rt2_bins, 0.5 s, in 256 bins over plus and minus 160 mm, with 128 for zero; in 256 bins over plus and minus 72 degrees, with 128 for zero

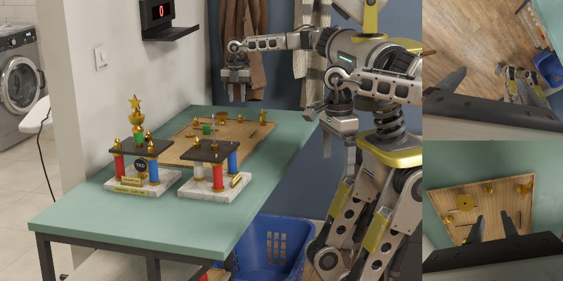R 250 -638 118, 0 1 -100, -84 54 1, 36. L 308 350 229, 0 0 -100, 0 -100 0, 110. Base. Camera 937 1616 793, -23 -91 -34, -96 26 -5

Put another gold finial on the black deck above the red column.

0 113 102 96 127 127 125 171 128 128 128 128 128 128 0 128 128 128
